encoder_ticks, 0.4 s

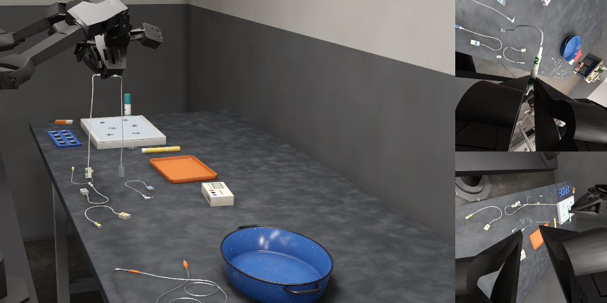R joints 28 5 64 37 89 34, 381 -164 362, -1 67 -74, 0 74 67, 24. L joints 41 23 44 25 82 -118, 410 46 325, 7 -63 -77, 28 -73 63, 7. Camera 66 -1883 649, 33 91 -26, 94 -33 2
2363,2106,2771,2468,3065,2437,24,2518,2305,2554,2338,2983,711,7

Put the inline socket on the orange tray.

2275,2031,2836,2434,3161,2372,24,2446,2288,2554,2296,3054,765,3
